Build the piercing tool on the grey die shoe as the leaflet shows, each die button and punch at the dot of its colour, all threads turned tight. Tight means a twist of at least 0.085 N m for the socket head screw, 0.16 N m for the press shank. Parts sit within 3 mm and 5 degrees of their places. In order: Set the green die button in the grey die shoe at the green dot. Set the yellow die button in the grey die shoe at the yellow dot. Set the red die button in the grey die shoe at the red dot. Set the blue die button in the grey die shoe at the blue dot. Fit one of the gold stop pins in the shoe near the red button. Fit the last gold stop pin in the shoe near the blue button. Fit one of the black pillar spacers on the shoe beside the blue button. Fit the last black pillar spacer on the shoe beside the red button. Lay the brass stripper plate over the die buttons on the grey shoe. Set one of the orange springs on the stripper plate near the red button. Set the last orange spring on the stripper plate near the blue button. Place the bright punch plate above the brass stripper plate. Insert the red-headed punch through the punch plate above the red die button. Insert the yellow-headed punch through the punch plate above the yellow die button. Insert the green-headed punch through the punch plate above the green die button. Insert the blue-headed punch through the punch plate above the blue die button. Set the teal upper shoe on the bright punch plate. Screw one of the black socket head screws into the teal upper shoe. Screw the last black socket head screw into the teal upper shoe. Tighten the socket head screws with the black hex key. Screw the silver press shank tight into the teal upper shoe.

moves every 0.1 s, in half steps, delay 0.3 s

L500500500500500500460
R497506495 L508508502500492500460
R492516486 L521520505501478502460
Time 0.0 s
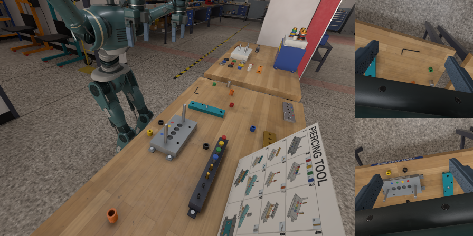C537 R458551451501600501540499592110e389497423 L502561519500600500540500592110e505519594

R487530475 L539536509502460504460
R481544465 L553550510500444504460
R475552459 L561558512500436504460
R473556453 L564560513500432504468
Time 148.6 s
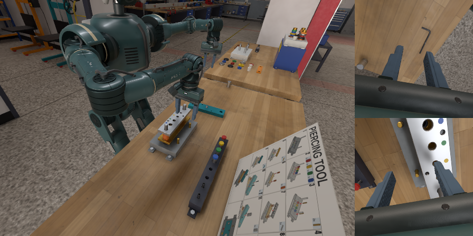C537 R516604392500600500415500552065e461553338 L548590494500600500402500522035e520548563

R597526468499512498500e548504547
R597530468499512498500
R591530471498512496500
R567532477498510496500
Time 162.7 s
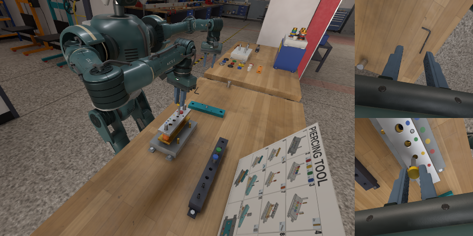C537 R506595399500600499426501567018e462548338 L549590494500600500402500522035e520548563

R500500500502500499500
R500504500
R499508498504500498500
R499512498
R500512500
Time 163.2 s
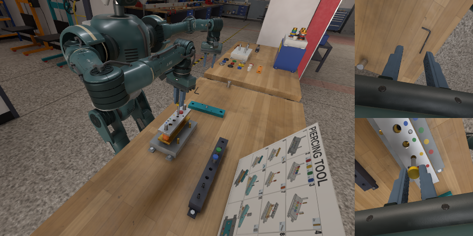C537 R506595399500600500426500567018e461549338 L549590494500600500402500522035e520548563

R500512500
R500510500
R500512500
R500512500
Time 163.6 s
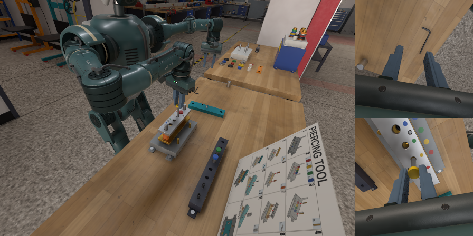C537 R506597399501600501426500567018e460550337 L549590494500600500402500522035e520548563

R500512500
R500510500
R500510500
R500512500
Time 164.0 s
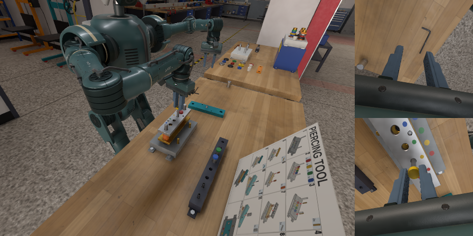C537 R506600399501600501426500567018e460552337 L549590494500600500402500522035e520548563

R500512500
R500510500
R500510500
R500512500
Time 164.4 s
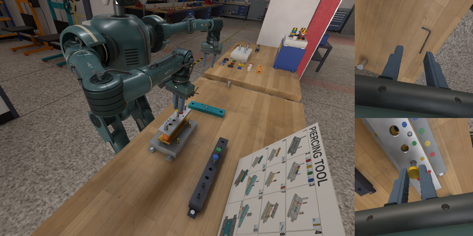C537 R506602399501600501426500567018e460553337 L549590494500600500402500522035e520548563

R500512500
R500512500
R500510500
R500510500
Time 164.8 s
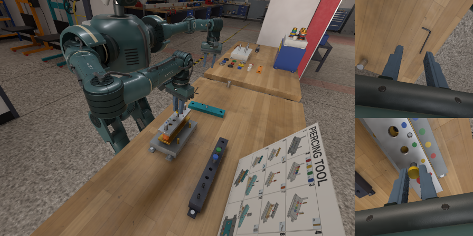C537 R506605399501600501426500567018e460554337 L549590494500600500402500522035e520548563

R500510500e501500502
R498512501e501500502
R498512501e501502502
R500512500
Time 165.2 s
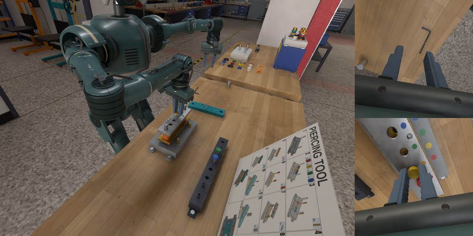C537 R506607399501600501426500567018e460556337 L549590494500600500402500522035e520548563

R500510500
hold
hold
R500500500
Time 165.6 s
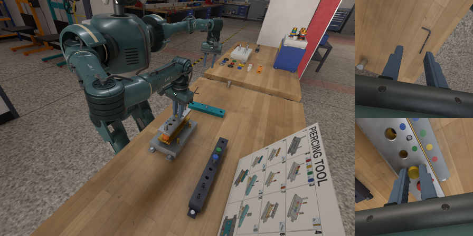C537 R506610399501600501426500567018e460556337 L549590494500600500402500522035e520548563

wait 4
R500500500500500500510
hold
hold
hold
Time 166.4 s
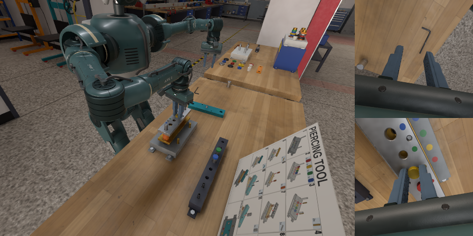C537 R506610399501600501426500567018e460556337 L549590494500600500402500522035e520548563

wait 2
R504490498
R509480495
R530478484
R550486471
